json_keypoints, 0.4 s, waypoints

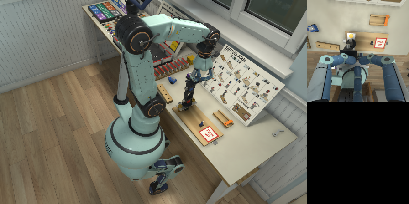R 244 4 1022, 4 -2 -100, -36 -93 1, 11, tips 0 -14 132, 11 6 132, -13 7 132. Base. Camera -324 -592 1734, 30 59 -75, 90 -44 2
{"arm": {"points": [239.5, 6.3, 1141.7, 249.7, 18.5, 1021.7, 238.2, -10.7, 1021.9], "thumb": [0.0, -13.9, 131.8], "index": [10.5, 5.9, 132.0], "middle": [-13.2, 7.0, 132.1]}, "base": [0.0, 0.0, 0.000]}

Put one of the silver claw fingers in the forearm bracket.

{"arm": {"points": [240.3, 5.3, 1135.7, 248.7, 12.3, 1015.7, 241.4, -6.4, 1015.8], "thumb": [0.0, -12.1, 130.7], "index": [6.7, 6.6, 130.0], "middle": [-8.2, 4.0, 128.8]}, "base": [-0.5, -0.4, 0.000]}
